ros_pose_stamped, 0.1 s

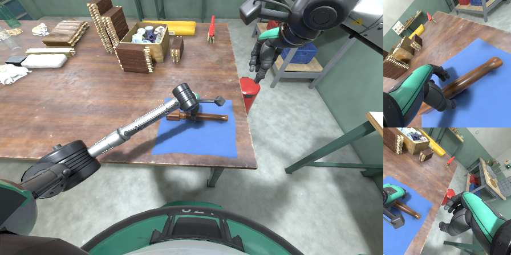R 473 -152 271, 0 0 -100, 100 0 0, 34, tips 15 22 124, 21 71 125, 4 71 125, -12 72 122, -28 74 109. L 506 22 35, -1 -1 -100, -100 2 1, 60, tips 15 -9 124, 24 -84 126, 6 -84 125, -10 -40 66, -21 -39 59. Base. Head 4 52. Camera 110 5 526, 55 4 -83, 6 -100 -1
right_pose: {position: {x: 0.4731, y: -0.1522, z: 0.2709}, orientation: {x: 0.707, y: 0.707, z: 0.000, w: 0.001}}
right_gripper: {position: 0.0339}
right_thumb: {thumb_x: 0.0151, thumb_y: 0.0223, thumb_z: 0.1245}
right_index: {index_x: 0.0209, index_y: 0.0713, index_z: 0.1252}
right_middle: {middle_x: 0.0041, middle_y: 0.0710, middle_z: 0.1254}
right_ring: {ring_x: -0.0124, ring_y: 0.0717, ring_z: 0.1217}
right_little: {little_x: -0.0276, little_y: 0.0741, little_z: 0.1094}
left_pose: {position: {x: 0.5065, y: 0.0225, z: 0.0354}, orientation: {x: 0.699, y: -0.715, z: 0.001, w: 0.009}}
left_gripper: {position: 0.0600}
left_thumb: {thumb_x: 0.0150, thumb_y: -0.0093, thumb_z: 0.1244}
left_index: {index_x: 0.0242, index_y: -0.0843, index_z: 0.1257}
left_middle: {middle_x: 0.0064, middle_y: -0.0842, middle_z: 0.1254}
left_ring: {ring_x: -0.0101, ring_y: -0.0403, ring_z: 0.0657}
left_little: {little_x: -0.0214, little_y: -0.0389, little_z: 0.0595}
base: {forward: 0.0000, left: 0.0000, turn_left: 0.000}
head: {pan: 0.064, tilt: 0.903}

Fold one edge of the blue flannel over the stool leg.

right_pose: {position: {x: 0.4731, y: -0.1523, z: 0.2709}, orientation: {x: 0.707, y: 0.707, z: 0.000, w: 0.001}}
right_thumb: {thumb_x: 0.0151, thumb_y: 0.0220, thumb_z: 0.1245}
right_index: {index_x: 0.0209, index_y: 0.0706, index_z: 0.1256}
right_middle: {middle_x: 0.0041, middle_y: 0.0701, middle_z: 0.1249}
right_ring: {ring_x: -0.0125, ring_y: 0.0717, ring_z: 0.1218}
right_little: {little_x: -0.0276, little_y: 0.0740, little_z: 0.1094}
left_pose: {position: {x: 0.5067, y: 0.0224, z: 0.0630}, orientation: {x: 0.699, y: -0.715, z: 0.001, w: 0.009}}
left_gripper: {position: 0.0598}
left_thumb: {thumb_x: 0.0150, thumb_y: -0.0096, thumb_z: 0.1244}
left_index: {index_x: 0.0241, index_y: -0.0846, index_z: 0.1257}
left_middle: {middle_x: 0.0063, middle_y: -0.0848, middle_z: 0.1255}
left_little: {little_x: -0.0213, little_y: -0.0389, little_z: 0.0599}
base: {forward: 0.0001, left: -0.0002, turn_left: 0.001}
